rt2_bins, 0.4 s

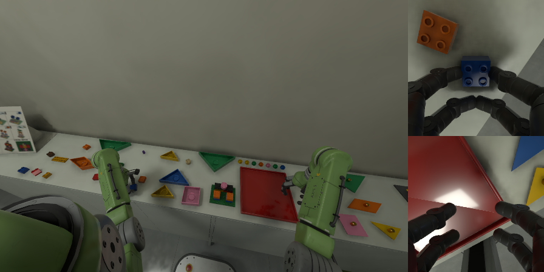R 439 -327 114, 0 0 -100, -53 -85 0, 44, tips 18 -30 146, 18 30 146, -18 29 146, -18 -29 146. L 367 463 21, 0 0 -100, -90 -43 0, 25, tips 19 20 146, 18 -21 146, -18 -5 140, -18 5 140. Base. Camera 113 16 722, 71 13 -70, 18 -98 0

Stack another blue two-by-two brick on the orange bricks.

0 128 128 128 128 128 128 167 128 128 128 128 128 128 128 128 128 128 128 128 128 128 132 128 128 128 234 128 128 128 128 129 127 128 128 128 128 127 128 128 128 128
